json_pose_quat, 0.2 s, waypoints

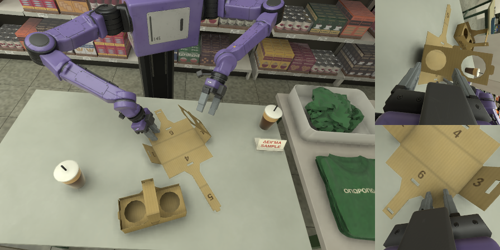R 503 -207 19, 26 40 -88, 84 -54 0, 30. L 537 9 131, 49 -55 -68, 9 -74 66, 80. Base. Camera 981 -317 767, -51 28 -81, 40 91 7
{"right": {"position": [0.503, -0.207, 0.019], "rotation": [0.115, -0.852, -0.463, -0.216], "gripper": 0.030}, "left": {"position": [0.537, 0.009, 0.131], "rotation": [0.333, 0.907, 0.130, 0.223], "gripper": 0.080}, "base": [0.000, 0.000, 0.000]}

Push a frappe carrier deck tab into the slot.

{"right": {"position": [0.503, -0.208, 0.015], "rotation": [0.115, -0.853, -0.462, -0.215]}, "left": {"position": [0.545, -0.012, 0.149], "rotation": [0.404, 0.877, 0.145, 0.216]}}
